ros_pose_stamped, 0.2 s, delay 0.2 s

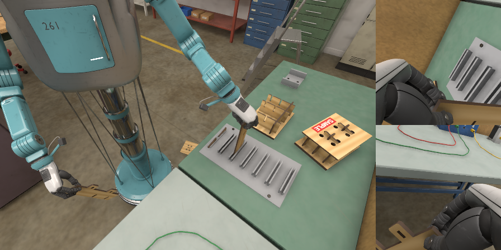R 391 -128 914, -5 38 -92, 100 5 -3, 0, tips 15 39 124, 21 54 125, 4 54 125. L 346 530 1079, -23 30 -93, -78 -62 0, 1, tips 16 -38 124, 21 -53 125, 4 -53 125. Base. Camera 756 254 1587, -66 10 -74, 18 98 -2
right_pose: {position: {x: 0.3908, y: -0.1281, z: 0.9143}, orientation: {x: -0.677, y: -0.710, z: -0.121, w: 0.152}}
right_gripper: {position: 0.0004}
right_thumb: {thumb_x: 0.0155, thumb_y: 0.0386, thumb_z: 0.1242}
right_index: {index_x: 0.0212, index_y: 0.0538, index_z: 0.1251}
right_middle: {middle_x: 0.0042, middle_y: 0.0543, middle_z: 0.1254}
left_pose: {position: {x: 0.3456, y: 0.5304, z: 1.0791}, orientation: {x: -0.884, y: 0.427, z: 0.173, w: 0.084}}
left_gripper: {position: 0.0006}
left_thumb: {thumb_x: 0.0156, thumb_y: -0.0378, thumb_z: 0.1240}
left_index: {index_x: 0.0214, index_y: -0.0534, index_z: 0.1249}
left_middle: {middle_x: 0.0043, middle_y: -0.0534, middle_z: 0.1252}
base: {forward: 0.0000, left: 0.0000, turn_left: 0.000}

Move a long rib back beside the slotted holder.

right_pose: {position: {x: 0.3908, y: -0.1281, z: 0.9145}, orientation: {x: -0.677, y: -0.710, z: -0.121, w: 0.153}}
right_gripper: {position: 0.0000}
right_thumb: {thumb_x: 0.0205, thumb_y: 0.0585, thumb_z: 0.1163}
right_index: {index_x: 0.0198, index_y: 0.0393, index_z: 0.1188}
right_middle: {middle_x: 0.0046, middle_y: 0.0476, middle_z: 0.1223}
left_pose: {position: {x: 0.3455, y: 0.5303, z: 1.0946}, orientation: {x: -0.884, y: 0.427, z: 0.173, w: 0.083}}
left_gripper: {position: 0.0003}
left_thumb: {thumb_x: 0.0175, thumb_y: -0.0577, thumb_z: 0.1158}
left_index: {index_x: 0.0202, index_y: -0.0418, index_z: 0.1199}
left_middle: {middle_x: 0.0048, middle_y: -0.0460, middle_z: 0.1213}
base: {forward: -0.0003, left: 0.0000, turn_left: 0.000}
